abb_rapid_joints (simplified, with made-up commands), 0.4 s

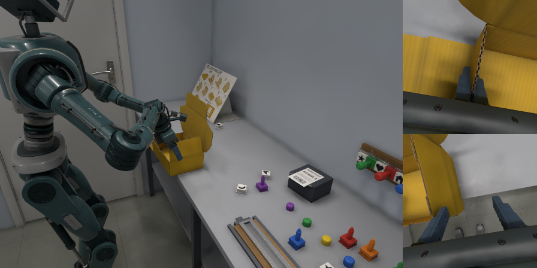R joints 47 53 -68 121 43 -80 -115, 429 -198 900, 37 3 -93, 0 -100 -4, 75. L joints 41 21 -69 82 25 -71 -120, 515 83 778, 41 -1 -91, -1 -100 0, 2. Torso joints 457. Base. Camera 108 -1113 1456, 38 81 -44, 90 -43 0
T_ROB_R: MoveAbsJ [46.9,52.6,-68.2,120.9,43.2,-79.7,-114.7], v10, fine, tool0;
T_ROB_R: g_MoveTo 74.8;
T_ROB_L: MoveAbsJ [41.4,20.6,-69.3,82.0,25.3,-70.6,-120.2], v10, fine, tool0;
T_ROB_L: g_MoveTo 2.4;
Set_torso [456.7];
Set_base [0.0,0.0,0.0];

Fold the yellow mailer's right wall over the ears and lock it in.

T_ROB_R: MoveAbsJ [50.2,41.2,-70.3,110.5,45.0,-84.9,-115.8], v150, fine, tool0;
T_ROB_R: g_MoveTo 75.0;
T_ROB_L: MoveAbsJ [41.0,20.2,-70.0,79.8,25.1,-68.9,-121.0], v30, fine, tool0;
T_ROB_L: g_MoveTo 0.0;
Set_torso [455.9];
Set_base [0.0,-0.1,0.0];
